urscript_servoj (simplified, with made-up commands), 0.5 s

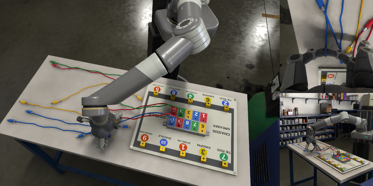R joints 14 73 -59 76 38 80 105, 511 -470 32, -4 2 -100, -90 43 5, 5, tips 0 -17 158, 30 109 169, 0 12 160, -30 111 167. Torso joints 811. Base. Camera 910 -408 919, -55 12 -83, 22 97 0
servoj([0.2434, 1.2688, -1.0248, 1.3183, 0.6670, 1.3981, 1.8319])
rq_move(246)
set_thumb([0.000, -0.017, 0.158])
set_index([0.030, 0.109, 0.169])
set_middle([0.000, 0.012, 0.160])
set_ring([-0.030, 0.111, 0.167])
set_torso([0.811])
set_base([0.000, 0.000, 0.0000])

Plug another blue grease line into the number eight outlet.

servoj([0.2432, 1.2637, -1.0267, 1.3179, 0.6588, 1.4053, 1.8312])
rq_move(255)
set_thumb([0.000, -0.010, 0.155])
set_index([0.030, 0.105, 0.172])
set_middle([0.000, 0.002, 0.155])
set_ring([-0.030, 0.097, 0.175])
set_base([0.000, 0.000, -0.0001])
